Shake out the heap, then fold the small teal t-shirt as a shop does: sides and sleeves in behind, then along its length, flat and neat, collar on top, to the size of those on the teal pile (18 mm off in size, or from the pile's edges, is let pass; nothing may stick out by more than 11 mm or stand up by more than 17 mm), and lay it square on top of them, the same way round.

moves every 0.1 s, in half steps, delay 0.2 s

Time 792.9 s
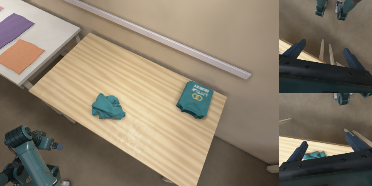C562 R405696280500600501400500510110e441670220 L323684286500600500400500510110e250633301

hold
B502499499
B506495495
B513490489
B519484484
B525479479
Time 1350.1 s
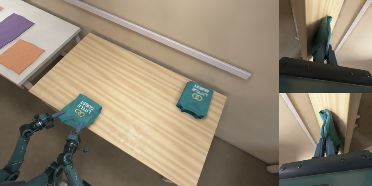C562 R423743321516530594485595472007e441763210 L390744341573530562515405528008e321769251

R504476512487498508500 L505476510487500508500
R507474515487498506500 L508474513487498508500
R510472519487498506500 L509472516487498506500
R510472519487500508500e499480544 L509472516489500507500
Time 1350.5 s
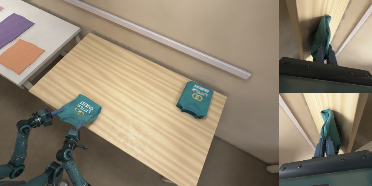C562 R424737324514539591481591463007e442759219 L391739343571539559519409537008e328767260

R509472518487500508500e497480545 L507472515488500509500
R509472518487498506500 L508472513487500508500e513478560
R509474516489498507500 L510472514487500506500e498476567
R509472516488500509500 L509472516489498507500e491472569
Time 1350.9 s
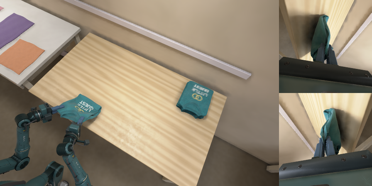C562 R426732327511547587477587456007e442756226 L393733346568546556523413544008e332764268

R510474519489500507500 L509474518489500507500e490470564
R512474521490500505500 L510476520490500505500e487466561
R510478520490500505500 L510478519490500505500e486466557
R510476520492500506500 L510476519492500506500e488464553
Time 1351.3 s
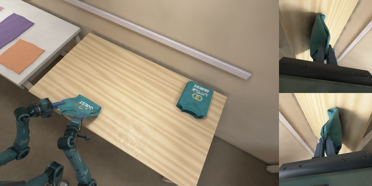C562 R429726331508556583473581448007e443749237 L395727350566555552527419552008e330756285

R512476521492500504500 L510476520492500504500e490462552
R510476520492500504500 L512476521492500504500e489460549
R510478520492500504500 L512478521490502505500e490458547
R510476519492500506500 L510476519490502503500e490456545
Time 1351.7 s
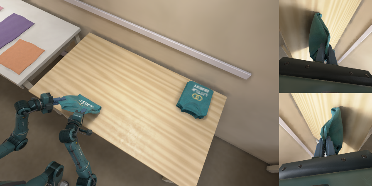C562 R431721336506561579471577443007e443742244 L397722355563560549529423556008e328748296

R510476519492500504500 L510474519492500504500e490458541
R509474518495500502500 L509472518e489458538
R509472516495500502500 L509472516497500503500e491458533
R509472516 L509474516495500502500e501464526
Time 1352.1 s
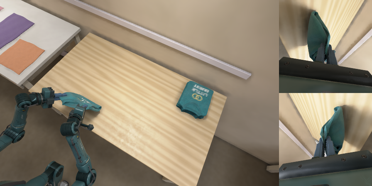C562 R433717340505564576469574440007e443737248 L399717358562564546531427560008e326741303

R509472516497500503500 L509472518495500502500
R507476515 L507474515
R505484510497500501500 L506484508497500501500
R501494503
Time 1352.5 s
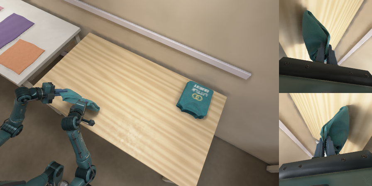C562 R435710344503567574467571438007e444729254 L401711362561566544533429562008e327731310

hold
hold
hold
hold
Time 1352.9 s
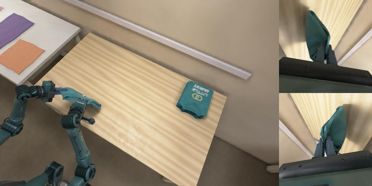C562 R435709344503567574467571437007e444728254 L402710363561567543533429563008e328730310

L497500501
hold
hold
hold
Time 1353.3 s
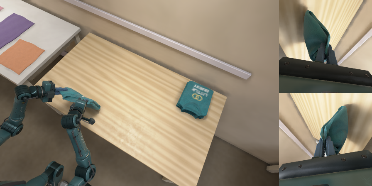C562 R435709344503567574467571437007e444728254 L401710363561567543533429563008e328730310

hold
hold
hold
R500498500 L500498500
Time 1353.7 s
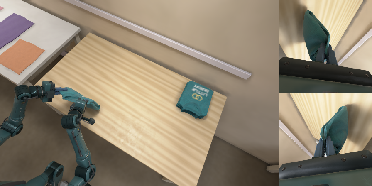C562 R435709344503567574467571437007e444728254 L401710363561567543533429563008e328730310

R500490500e497490501 L500490500e500490500
R500478500e497476501 L500476500e501478498
R500464500e500464500 L500464500e501464498
R500454500e499454502 L500454500e500456500
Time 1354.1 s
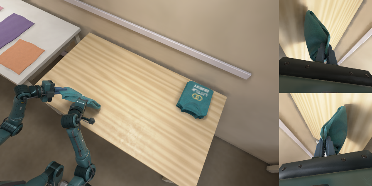C562 R435707344503567574467571437007e443726255 L401708363561567543533429563008e328728310

R500444500e501448504 L500446500e501448503
R500446500e501448504 L500446500e501450503
R500454500e501454503 L500454500e500456500
R500460500e500458500 L500460500e500460500
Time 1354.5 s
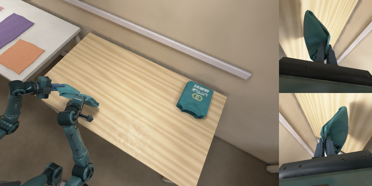C562 R435696344504567574467571437007e444715255 L401697363561567543533429563008e328718311

R500460500e500460500 L500460500e498460499
R501460498e500460500 L500460500e498460499
R500460500e500460500 L500460500e498460499
R500460500e500460500 L500460500e500460500
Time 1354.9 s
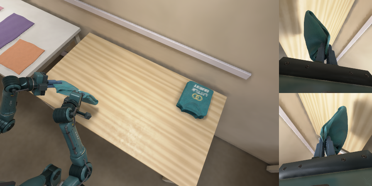C562 R435687344503567574467571437007e444706255 L401688363561567543533429563008e328709311

R500462500e500460500 L500460500e500462500
R500462500e500460500 L500460500e501462498
R500462500e501460498 L500462500e499462497
R500470500e499466496 L501470498e495466496
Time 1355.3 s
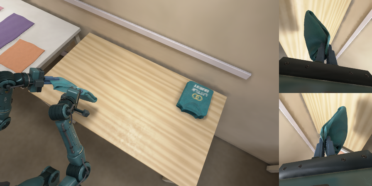C562 R435679344503567574467571437007e444698255 L401679363561567543533429563008e328700311

R500482500e499478496 L500482500e495480496
hold
L500500500
hold
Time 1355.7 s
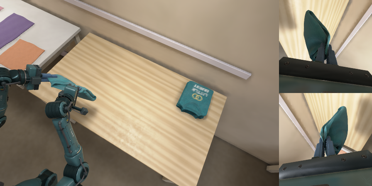C562 R435675344503567574467571437007e444693254 L401675363561567543533429563008e328695310

hold
hold
hold
B501499500
B503497499
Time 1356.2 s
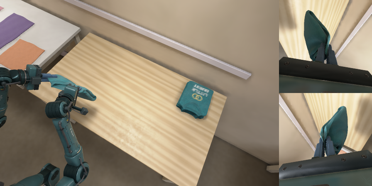C562 R435675344503567574467571437007e444693254 L401675363561567543533429563008e328695310

B507494499
B511490498
B514486497
B517482497
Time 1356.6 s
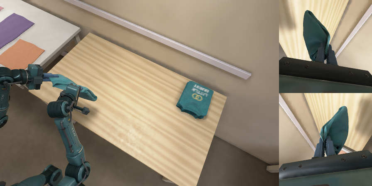C562 R439674345504567574467571438007e447693255 L405675364561567543533429563008e332695312

R501500498 B521479496
B524476496
B527474495
B530471494
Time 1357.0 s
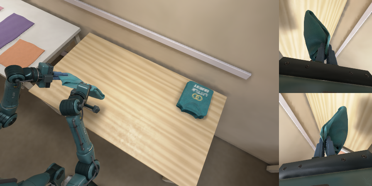C562 R452674348505567574467571438007e459693258 L419675367561567542533429562008e344695315

B532469494
B534467494
B536465493
B538463493
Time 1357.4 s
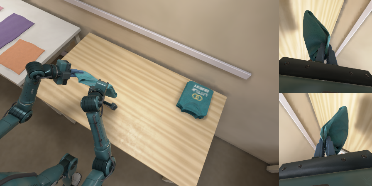C562 R472674352506567574465571438007e478693262 L439675372562567541535429562008e364695322

B539461493
B540460492
B540460492
B540461492
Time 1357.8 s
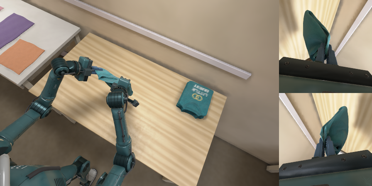C562 R498674357508567574464571439007e502693267 L465675377563567540536429561008e389695329

B540460493
B540461493
B539461493
B538462492
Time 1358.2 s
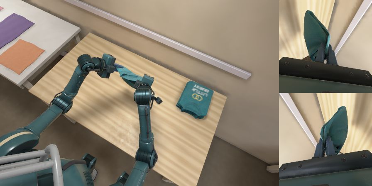C562 R524675361509567574463571440007e526693271 L492675382564567539537429560008e415695335

B536464493
B535466493
B534467494
B531469494
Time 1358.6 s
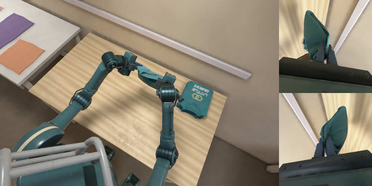C562 R546674364510567573462571441007e543693273 L514675385564567537538429560008e433695339

B529472495
B525475495
B523478496
B520481496
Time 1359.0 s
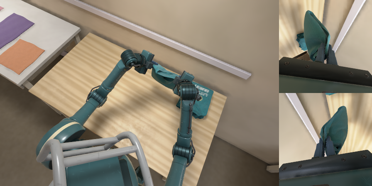C562 R568675366512567573460571441007e566693276 L537675389565567536540430559008e458695345

B516484497
B512487498
B509491498
B506495499
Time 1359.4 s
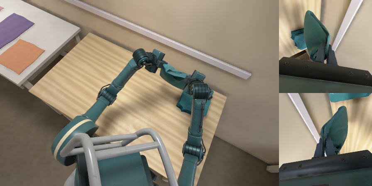C562 R579675367512567573460571442007e577693277 L548675390565567536540430558008e469695347

hold
hold
hold
hold
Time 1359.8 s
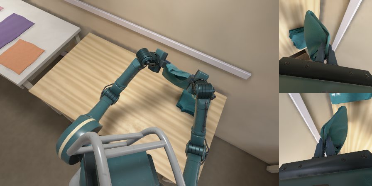C562 R581675368513567573460571442007e579693278 L550675391566567535540430558008e471695348

hold
hold
hold
hold
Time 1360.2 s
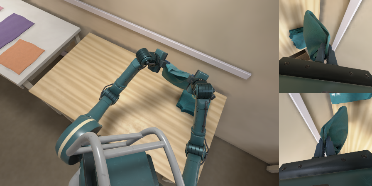C562 R581674368513567573460571442007e578693278 L550675391566567535540429558008e471695348

hold
hold
hold
hold
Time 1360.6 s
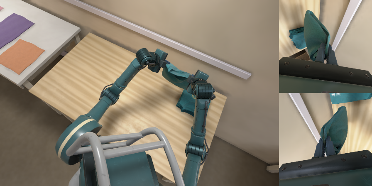C562 R581674368513567573460571442007e578693278 L550675391566567535540429558008e471695348

R510500501 L509500499
R521502501501500498500 L519502500501500498500
R525502500503498499500 L525502500503498499500
R527504501503498499500 L526504499503498499500
R537506503503498497500 L537506498503498497500
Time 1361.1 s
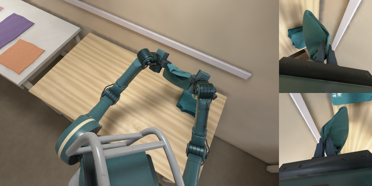C562 R584675368513567573461571442007e579693277 L553676391566566536539429558008e472695347

R552512503506498496500 L549510500506498496500
R558514504508498496500 L558512499508498496500e519496494
R561514502508498496500 L558512499506498496500e513490500
R558512504506498496500 L555512500506498496500e515490499
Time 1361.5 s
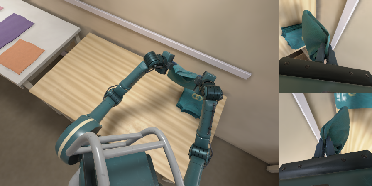C562 R595677369513563576464575444007e584694273 L563678391567563540537425556008e477695346

R558512504506498496500 L555512500506496496500e518490498
R558510504508498496500 L556512498508496496500e515486501
R559512502508498496500 L556512498508498494500e513482505
R559512502508498496500 L556512498506498494500e516480503
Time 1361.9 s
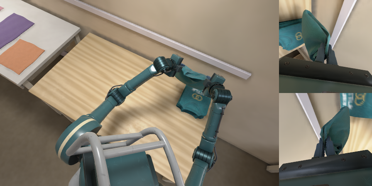C562 R607679370513559580467578447007e588695270 L575680391568559545533422553008e480692346

R559512502508498496500 L555512500506498496500e521476501
R559512502506498496500 L556510498508498496500e523474500
R559512502506496496500 L556512498508496496500e524474498
R558512504508496494500 L556514498506496496500e527474495
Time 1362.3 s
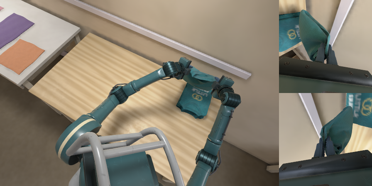C562 R619682370513555583470582451007e591695267 L587683391569554549530418549008e485687346

R556512503508498496500 L551512499506498496500e530474494
R542510502505500498500 L540508499506498496500e521478495
R529508502503500497500 L527506501e517484495
R523508502503500497500 L521508501503500499500e512488496
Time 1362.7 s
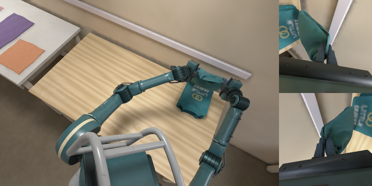C562 R631685371513551585474585454007e594693266 L598686391569550553526415546008e491681345

R523508502 L521508501503500499500e512488496
R523508502503500497500 L521508501503498499500e513488494
R521506501505500498500 L519506500503500499500e513488494
R513504500 L513502500503500499500e508494494
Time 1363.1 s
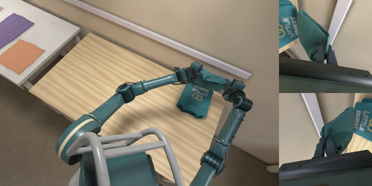C562 R636686372513549586475586455007e595692265 L603687391569548554525414545008e494678344

Le503498499
hold
hold
hold
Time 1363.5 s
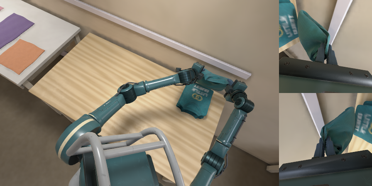C562 R637687372513547587476587457007e595692265 L604688391569547554524414544008e495677343

hold
hold
hold
hold
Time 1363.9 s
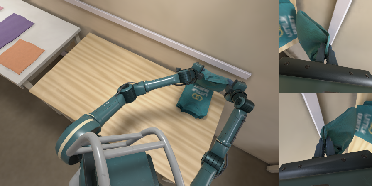C562 R637687372513547587476587457007e595692265 L604688391569547554525414544008e495677343

hold
hold
hold
hold
hold
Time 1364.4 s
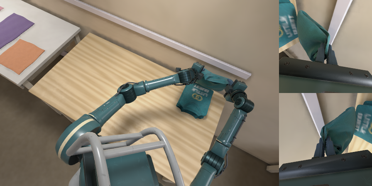C562 R637687372513547587476587457007e595692265 L604688391569547554525414544008e495677343

R502506507 L502506505503500499500
R504514512501498498500 L505514510
R505518515503498499500 L506518513503498499500
R506516513503498499500 L505516515503498499500
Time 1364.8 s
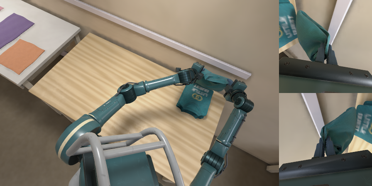C562 R637688373513547587476587457007e595692265 L604689392569547555524413543008e495678343

R505516510 L506516513503498497500
R505516510503500499500 L506516513
R506516513503500499500 L506516513503498499500
R506516513503498499500 L506514513e508490496
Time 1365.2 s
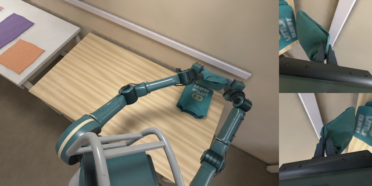C562 R639692376512546588477588458007e594691267 L606693395569545557522412542008e497678341

R503514510 L505514510e504488499
R502514505 L504514508e504492499
R502514505 L503514503
R502514505 L503512503
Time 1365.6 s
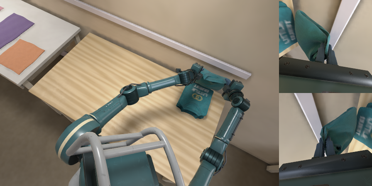C562 R640695378512545589478588458007e594690268 L607696398569544557522412542008e498677341

R501514503 L501514504
R501514503 L501514504
R501514503 L502514505
R503514503 L503512503
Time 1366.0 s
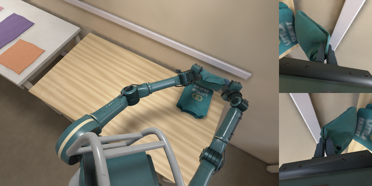C562 R640698379512545589478588458007e593690269 L607699398569544557522412542008e499677340

R501508503 L501508503
hold
hold
hold
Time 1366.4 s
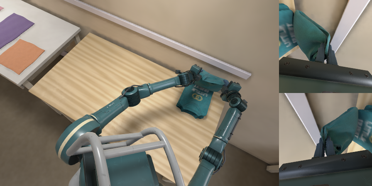C562 R640700379512545589478588458007e593689269 L608701399569544557522412542008e500677339

L500500500
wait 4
R502498505503500499500 L502498505503498499500
R506496508503500497500 L505496510505498498500
R507494511503500497500 L507494511505500498500
R507496511505500498500 L505496510505500498500
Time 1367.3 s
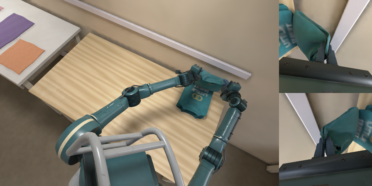C562 R641700380512544589479589459007e593689270 L608701400569543558521411541008e501677338

R504498508 L504500506e507488498
R501506503 L502504505
R501508503 L501506504
R501510503 L502508501
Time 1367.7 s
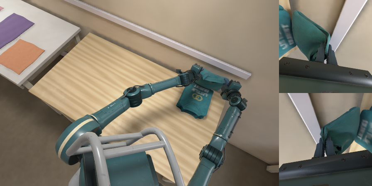C562 R642700382512541590480590461007e593687271 L609701402569541559520410539008e503674337

R500506500 L500508500
R499506497 L499508497500500500500
R499508496498500499500 L499508497
R499508497497500501500 L499508497497500501500
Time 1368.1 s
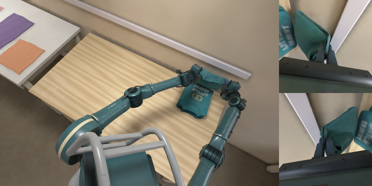C562 R642702382512542590480590461007e592687271 L609702402569541559520410539008e503675337

R499508497 L499508497
R497506497 L497506497
R496508492497500501500 L496508494497500501500
R496506488495500502500 L493508489495500502500
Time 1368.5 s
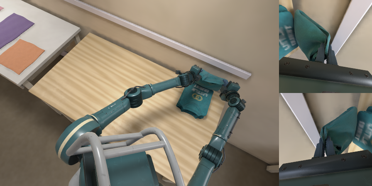C562 R641703381512543590479589460007e592688271 L609704401569543559521411540008e503676337

R494506487492500504500 L494506487492500504500
R492506487492500504500 L494506487492500504500
R492506487492500504500 L494504487494500504500
R494508487494500504500 L492508487494500504500
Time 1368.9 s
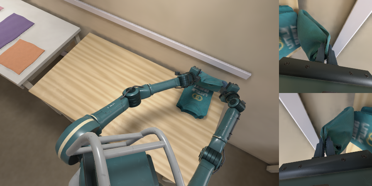C562 R640705379511548587477587456007e593690269 L607706399568547556523413545008e501677338

R494506487495498502500 L492508487495500502500
R493510485495498502500 L493508485495500502500
R491510484495500502500 L493508483495500502500
R491510484495500502500 L491510484493500502500
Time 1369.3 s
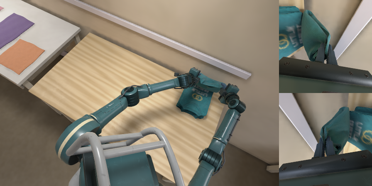C562 R638706376509552585475584452007e593692267 L606707395567551554525416548008e499678340

R491508484494500504500 L491510484492500504500
R493508485494500504500 L493508485
L495504490497500501500
R499502497
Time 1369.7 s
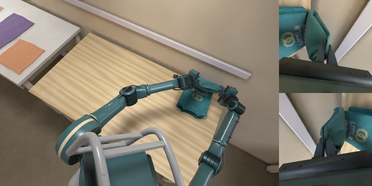C562 R637708372508555583473581448007e593695265 L604709392566555552527419552008e496680341

hold
hold
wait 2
L502500501
hold
